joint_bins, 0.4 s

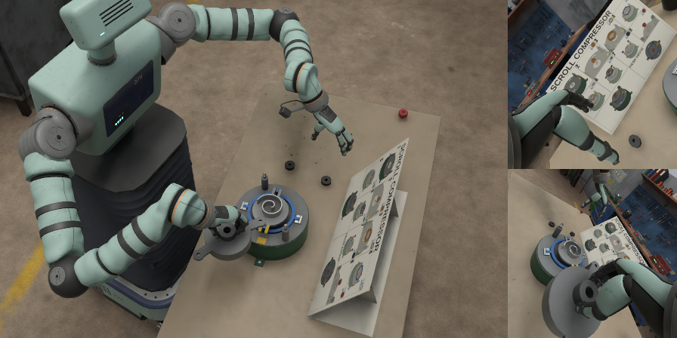R joints 56 52 -24 115 103 -99 35, 501 -143 190, 0 0 -100, 60 80 -1, 32, tips 13 17 104, 18 62 105, 3 61 105. L joints 63 61 -40 110 81 -99 84, 574 218 173, 0 0 -100, -100 1 0, 78, tips 13 6 105, 18 -85 105, 4 -84 105. Torso joints 191. Base. Camera 980 -699 1367, -35 50 -79, 84 54 -4

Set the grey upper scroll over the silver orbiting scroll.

146 110 120 102 157 121 77 53 128 128 128 128 128 128 128 128 128 128 128 128 128 128 128 128 247 128 128 128 128 128 128 128 128 128 128 128 128 128
